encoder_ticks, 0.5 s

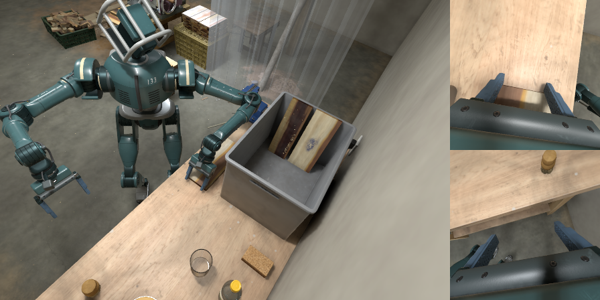R joints 91 43 -73 79 -90 80 -6, 605 -214 1051, 34 30 -89, 66 -75 -1, 110. L joints 77 68 -85 116 -100 56 4, 473 227 904, 36 -35 -86, -70 -71 -1, 78. Torso joints 364. Camera 1075 150 1926, -59 18 -78, 15 98 12
3083,2537,1214,2942,1028,2962,1980,110,2919,2819,1084,3362,911,2680,2091,78,364

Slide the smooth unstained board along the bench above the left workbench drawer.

3084,2537,1214,2942,1028,2963,1980,110,2920,2832,1086,3368,920,2686,2081,78,364
